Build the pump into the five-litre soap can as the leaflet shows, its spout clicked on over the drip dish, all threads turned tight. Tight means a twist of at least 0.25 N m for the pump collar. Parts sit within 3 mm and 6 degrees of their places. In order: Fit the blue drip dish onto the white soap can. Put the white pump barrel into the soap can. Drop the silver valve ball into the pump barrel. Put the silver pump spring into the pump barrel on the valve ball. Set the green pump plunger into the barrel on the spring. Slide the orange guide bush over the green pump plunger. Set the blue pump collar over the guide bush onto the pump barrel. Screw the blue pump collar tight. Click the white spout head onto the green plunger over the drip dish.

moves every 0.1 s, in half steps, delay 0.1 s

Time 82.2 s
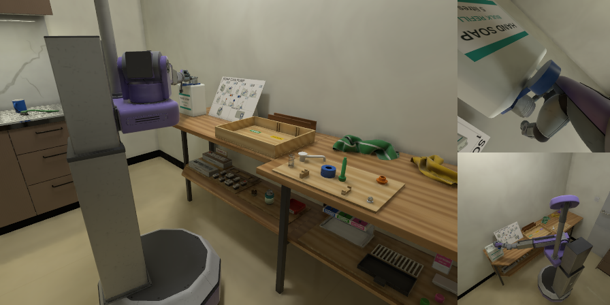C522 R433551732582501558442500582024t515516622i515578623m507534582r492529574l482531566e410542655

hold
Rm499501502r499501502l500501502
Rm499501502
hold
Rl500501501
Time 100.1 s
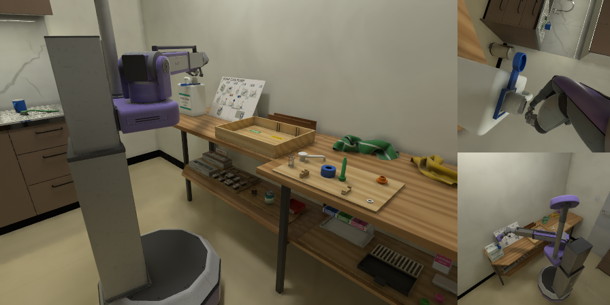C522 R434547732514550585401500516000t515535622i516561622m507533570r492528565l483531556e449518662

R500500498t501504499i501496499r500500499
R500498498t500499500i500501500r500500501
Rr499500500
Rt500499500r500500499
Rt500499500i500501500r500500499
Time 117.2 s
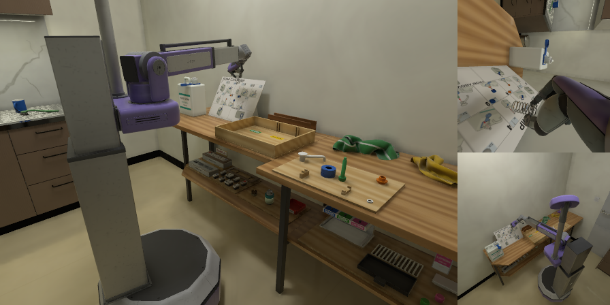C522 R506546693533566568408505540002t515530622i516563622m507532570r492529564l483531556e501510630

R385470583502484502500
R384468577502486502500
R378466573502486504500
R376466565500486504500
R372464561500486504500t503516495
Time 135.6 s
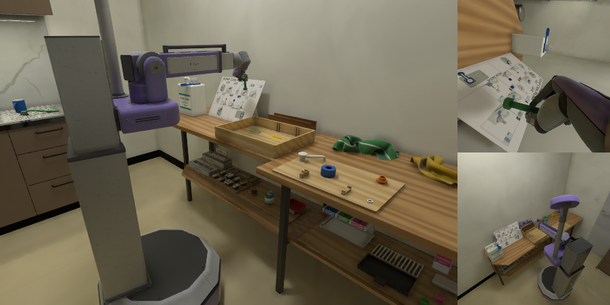C522 R517548663553555565423498564000t515536621i516560622m507533570r492529564l483531556e495517597

R389468605502474500500
R385468601504474500500
R385468599502474502500
R383466597502474502500
R381464597502476502500
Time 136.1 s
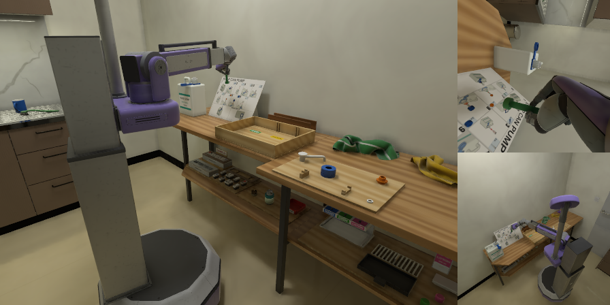C522 R488541690538555574412497547000t515536621i516560622m507533570r492529564l483531556e481512620

R381462593502476502500
R379462593502476502500
R379462591500478500500
R381468589500480502500
R389478583498480502500
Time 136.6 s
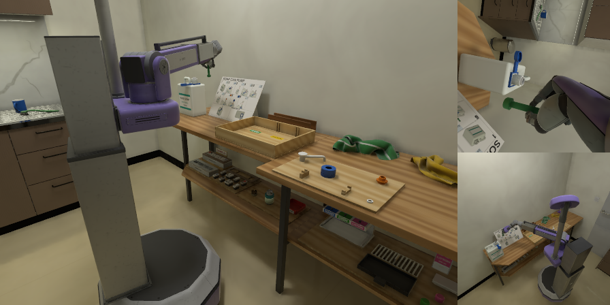C522 R458532714522555580404497529000t515536621i516560622m507533570r492529564l483531556e465504644

R402492573498482504500
R424504556496486502500
R448510538496492502500
R474508518498496502500t502512496i502486496
R488504506
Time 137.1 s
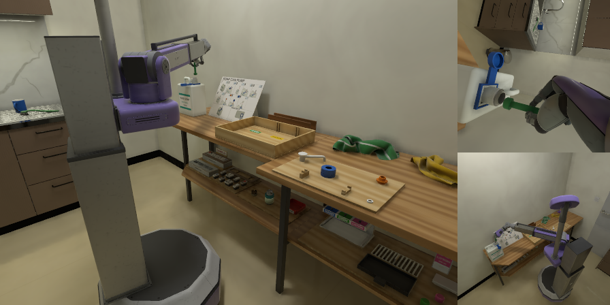C522 R436531731511558580401496517000t515536621i516560622m507533570r492529564l483531556e452502663

R498500500
hold
hold
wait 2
R502496496
R502496494
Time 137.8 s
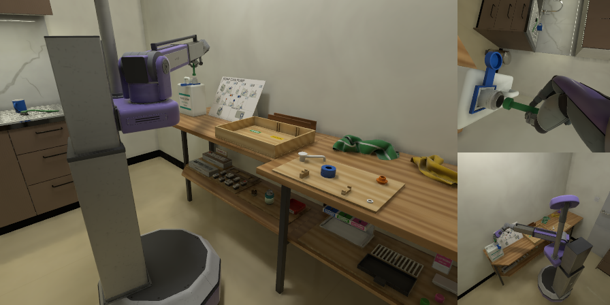C522 R434532732510559580401495516000t515535622i516559622m507533570r492529564l483531556e451503665

hold
hold
R500498498
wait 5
R500500498
R500502498
R498506496500500498500
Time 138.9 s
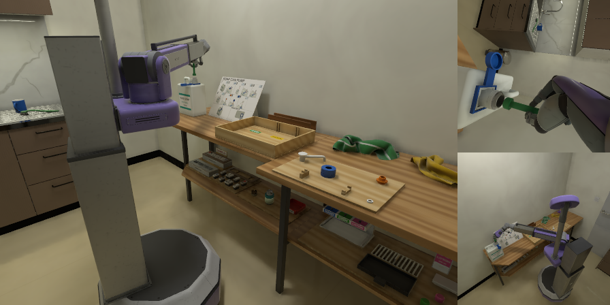C522 R435532732510559580401495516000t515535622i516559622m507533570r492529564l483531556e451503664

R498508496
R498510496500500498500
R500510498
R500510498
R500510498
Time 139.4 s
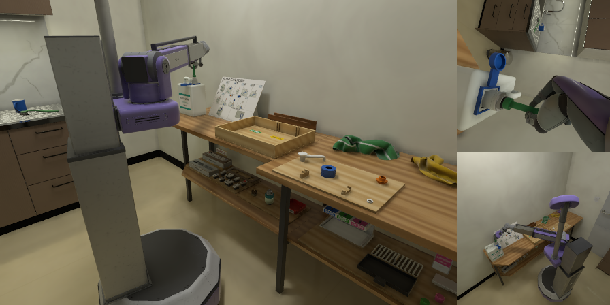C522 R434535732511559580401497516000t515535622i516559622m507533570r492529564l483531556e451505664

R500508496
R500510496
R500496498
R502494500
Rt504514495i502487496
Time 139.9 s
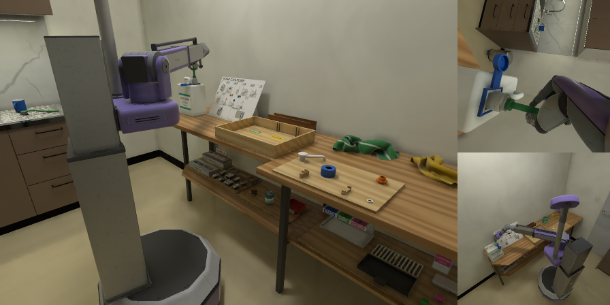C522 R434536731511558580401497516000t514535622i516559622m507533570r492529564l483531556e451507664

hold
hold
hold
hold
hold
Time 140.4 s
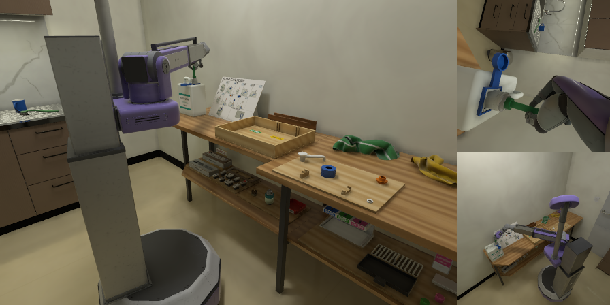C522 R434536732511559580401497516000t515535622i516559622m507533570r492529564l483531556e451506664

R500500496t503517493i503484495
R500504496500500498500t505527487i505474489m500500501r499500499l500500502
R500510496t505529485i506471487l500500501
R500514496t506530485i506468486
R500516494498500500500m500500499
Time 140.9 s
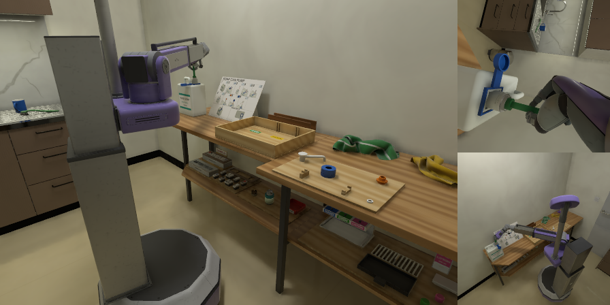C522 R434537731512558580401497516000t514537621i516559622m507533571r492529564l483531557e451507664

R500518496t507530485
R500520496i506470486
R502522496
R502522496498500498500t509532483
R504522496
